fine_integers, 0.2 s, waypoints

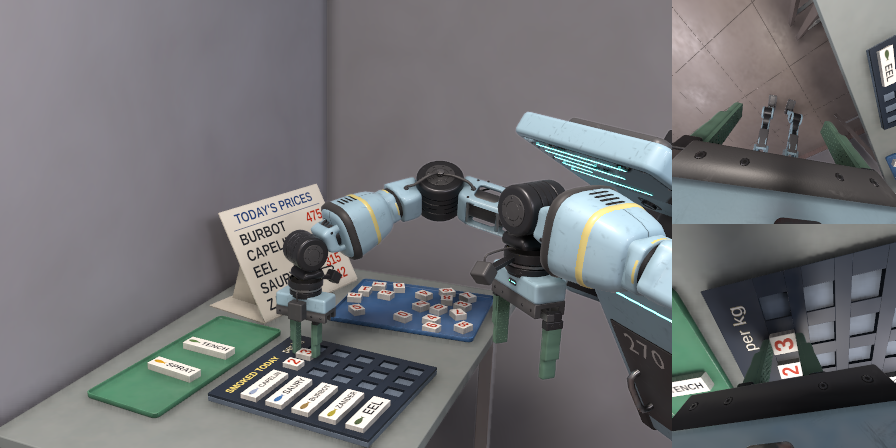R 575 -479 34, 0 0 -100, -68 74 0, 34. L 428 62 249, 0 0 -100, 0 -100 0, 110. Base. Camera 1025 956 741, -32 -90 -28, -94 33 0
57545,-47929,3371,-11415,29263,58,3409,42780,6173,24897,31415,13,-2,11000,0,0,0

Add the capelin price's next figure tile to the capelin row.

57550,-47914,3383,-11420,29258,68,4800,42783,6175,24895,31414,13,-2,11000,14,-12,1
